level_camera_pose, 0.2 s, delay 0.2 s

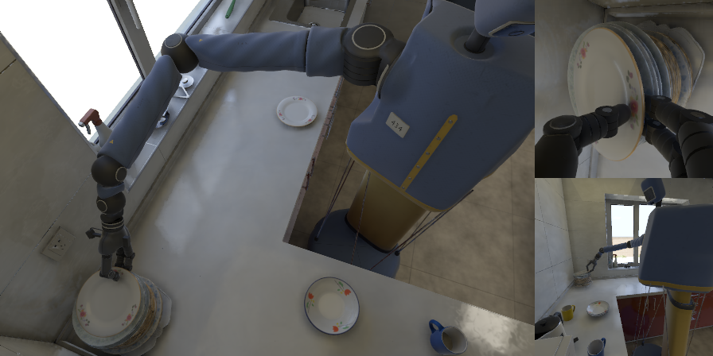R -500 1038 266, -13 79 -60, 17 62 77, 0, tips 0 -3 172, 15 18 177, -15 17 178. Base. Camera 1253, -2 86 51, 100 2 0
R375759316487579440517562577000t500500500i500500500m500500500 B500500500

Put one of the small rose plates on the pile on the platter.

R375759316488583445517556581000t500510495i500490497m500491497 B500500501
